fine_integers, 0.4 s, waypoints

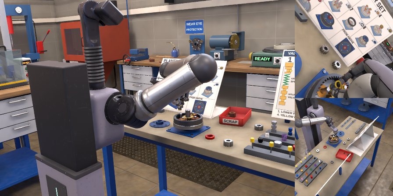R 416 -111 906, 0 0 -100, 100 1 0, 3, tips 13 27 104, 13 49 105, 6 37 54, -8 36 47. Base. Camera -599 -863 1268, 71 66 -24, 67 -74 -6
41574,-11117,90551,-22100,-22322,56,346,1324,2700,10425,1328,4869,10520,578,3744,5351,-830,3618,4712,0,0,0

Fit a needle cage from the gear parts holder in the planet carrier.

41604,-11203,90001,-22175,-22289,98,0,1324,3100,10325,1328,4469,10420,578,3740,5661,-828,3494,5029,-2,7,-2
